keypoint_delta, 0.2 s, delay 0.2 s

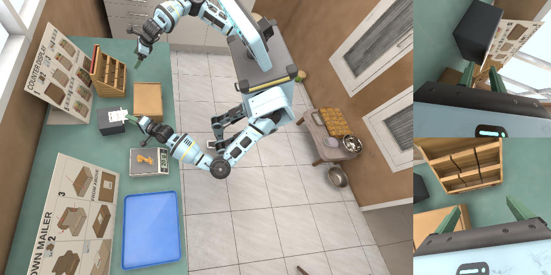R -238 824 895, -46 89 -6, -15 -1 99, 104. L -224 908 560, -87 21 45, -22 -97 1, 34. Base. Camera 987, 16 87 47, 98 -18 0

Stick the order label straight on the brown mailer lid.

R500500500 L487500507500501500500501500
